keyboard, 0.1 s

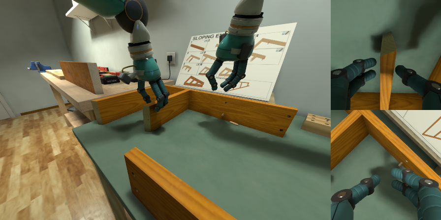R 182 80 365, 3 93 37, 99 -7 11, 17, tips 0 -18 146, 12 17 147, -12 17 146. L -38 138 349, 15 97 19, -76 -2 65, 32, tips 0 25 145, 12 -24 146, -12 -25 146. Base. Head 0 25. Camera 235, 0 42 91, 100 0 0

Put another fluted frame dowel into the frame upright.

R> k3 q5 l1 x1 L> d1 f7 w2 x1 thumb 0 3 2 index 0 -3 1 middle 0 -2 2
